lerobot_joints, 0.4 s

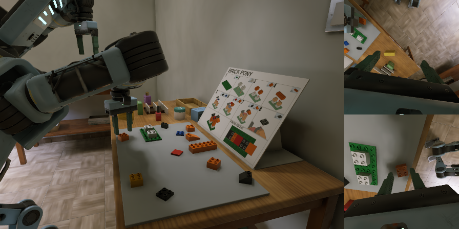R joints -20 130 61 127 105 -76 -11, 429 -222 50, 0 0 -100, -99 17 0, 45. L joints 164 14 -85 75 -57 111 -111, 478 52 334, 0 0 -100, 0 100 0, 110. Torso joints 238. Base. Camera -32 -850 347, 73 61 -30, 64 -77 0
{"right_j1.pos": -20.4, "right_j2.pos": 129.6, "right_j3.pos": 60.5, "right_j4.pos": 126.8, "right_j5.pos": 104.6, "right_j6.pos": -75.6, "right_j7.pos": -11.1, "right_grip.pos": 40, "left_j1.pos": 164.1, "left_j2.pos": 14.3, "left_j3.pos": -84.5, "left_j4.pos": 75.4, "left_j5.pos": -57.0, "left_j6.pos": 111.3, "left_j7.pos": -110.7, "left_grip.pos": 100, "t1.pos": 238.3, "forward.pos": 0.0, "left.pos": 0.0, "turn_left.pos": 0.0}

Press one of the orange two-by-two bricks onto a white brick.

{"right_j1.pos": -22.5, "right_j2.pos": 130.3, "right_j3.pos": 58.7, "right_j4.pos": 127.5, "right_j5.pos": 101.5, "right_j6.pos": -73.1, "right_j7.pos": -10.3, "right_grip.pos": 41, "left_j1.pos": 164.1, "left_j2.pos": 14.3, "left_j3.pos": -84.5, "left_j4.pos": 75.4, "left_j5.pos": -57.0, "left_j6.pos": 111.3, "left_j7.pos": -110.7, "left_grip.pos": 100, "t1.pos": 238.3, "forward.pos": 0.0, "left.pos": 0.0, "turn_left.pos": 0.0}
